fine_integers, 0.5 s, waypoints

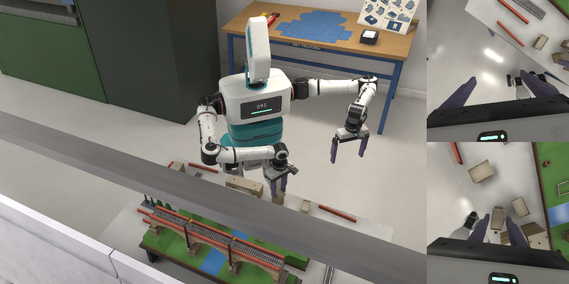R 407 -1 76, 0 0 -100, 34 -94 0, 49. L 420 320 222, 0 0 -100, 0 -100 0, 128. Base. Camera 1553 -479 1444, -75 12 -64, 23 97 -8
40692,-125,7589,30922,5463,60,4853,42008,32006,22171,31414,14,-2,12800,0,0,0

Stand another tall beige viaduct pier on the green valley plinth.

40724,-162,9986,30897,5598,59,3053,42007,32003,22172,31410,18,4,12800,0,0,4
